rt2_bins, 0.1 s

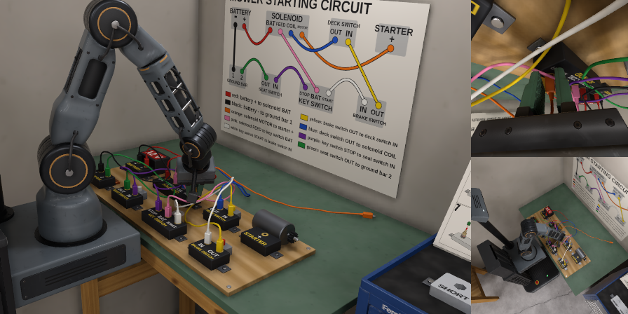R 397 -11 911, 24 41 -88, -87 49 -1, 18. Base. Camera -314 -972 1448, 62 70 -35, 76 -65 4

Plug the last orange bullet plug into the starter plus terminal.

0 127 126 136 128 128 128 206 128 128 128
